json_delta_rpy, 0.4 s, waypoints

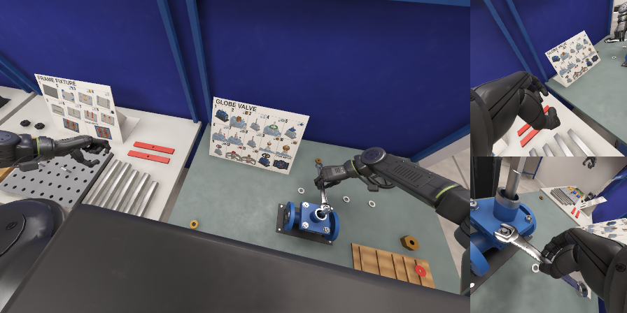R 441 -271 139, -11 2 -99, -12 99 4, 13, tips 12 25 104, 20 51 105, 6 50 105, -8 36 47, -18 35 42. L 301 482 319, 0 -40 -92, -93 33 -14, 15, tips 14 -20 90, 14 -59 92, 6 -36 62, -8 -34 55, -18 -33 50. Base. Head 13 59. Camera 119 16 796, 50 11 -86, 22 -98 0

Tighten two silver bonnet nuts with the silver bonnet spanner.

{"right": {"position": {"x": 0.6, "y": -12.1, "z": 0.0}, "rotation": {"roll": 0.0, "pitch": 0.2, "yaw": -8.1}, "grip": 0.00, "thumb": {"thumb_x": 4.0, "thumb_y": 18.7, "thumb_z": -6.9}, "index": {"index_x": -1.8, "index_y": -9.5, "index_z": -3.2}, "middle": {"middle_x": -1.4, "middle_y": -9.2, "middle_z": -4.2}, "ring": {"ring_x": -0.1, "ring_y": 0.2, "ring_z": 0.0}, "little": {"little_x": 0.6, "little_y": -0.8, "little_z": 0.7}}, "left": {"position": {"x": 0.5, "y": 0.3, "z": 0.4}, "rotation": {"roll": 0.0, "pitch": -0.1, "yaw": 0.0}, "grip": 0.19, "thumb": {"thumb_x": 0.0, "thumb_y": 0.7, "thumb_z": 0.5}, "index": {"index_x": 0.3, "index_y": -1.0, "index_z": 0.4}, "middle": {"middle_x": 0.0, "middle_y": -0.4, "middle_z": -0.2}, "ring": {"ring_x": 0.0, "ring_y": -0.1, "ring_z": 0.0}, "little": {"little_x": 0.2, "little_y": 0.0, "little_z": -0.7}}, "base": {"forward": 0.2, "left": -0.4, "turn_left": 0.0}}
